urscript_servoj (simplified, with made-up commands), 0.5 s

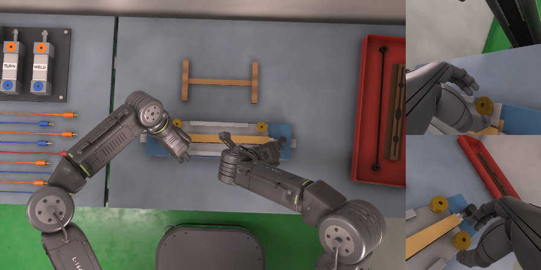R joints 129 8 -136 106 102 -79 146, 488 -115 84, 0 0 -100, 37 -93 0, 40, tips 12 13 105, 20 66 105, 5 66 105, -8 34 56, -18 33 50. L joints 105 33 -114 81 144 -80 -98, 489 117 86, -1 -1 -100, 69 72 -1, 40, tips 13 -13 105, 20 -66 105, 5 -66 106, -8 -33 55, -18 -33 50. Torso joints 600. Base. Camera 404 35 1240, 11 1 -99, 3 -100 0
right: servoj([2.2573, 0.1474, -2.3781, 1.8434, 1.7790, -1.3707, 2.5552])
right: rq_move(127)
right: set_thumb([0.012, 0.013, 0.105])
right: set_index([0.020, 0.066, 0.105])
right: set_middle([0.005, 0.066, 0.105])
right: set_ring([-0.008, 0.034, 0.056])
right: set_little([-0.018, 0.033, 0.050])
left: servoj([1.8410, 0.5723, -1.9908, 1.4093, 2.5084, -1.3981, -1.7148])
left: rq_move(127)
left: set_thumb([0.013, -0.013, 0.105])
left: set_index([0.020, -0.066, 0.105])
left: set_middle([0.005, -0.066, 0.106])
left: set_ring([-0.008, -0.033, 0.055])
left: set_little([-0.018, -0.033, 0.050])
set_torso([0.600])
set_base([0.000, 0.000, 0.0000])

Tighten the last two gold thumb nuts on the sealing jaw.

right: servoj([2.4959, 0.6356, -2.3975, 2.2660, 1.3388, -1.0884, 1.8296])
right: rq_move(0)
right: set_thumb([0.013, -0.010, 0.103])
right: set_index([0.020, 0.088, 0.105])
right: set_middle([0.005, 0.089, 0.105])
left: servoj([2.1549, 0.9625, -2.1270, 1.8809, 2.3321, -0.9372, -0.8433])
left: rq_move(0)
left: set_thumb([0.013, 0.010, 0.104])
left: set_index([0.020, -0.088, 0.105])
left: set_middle([0.005, -0.089, 0.105])
left: set_little([-0.017, -0.033, 0.050])
set_base([0.000, 0.000, 0.0001])
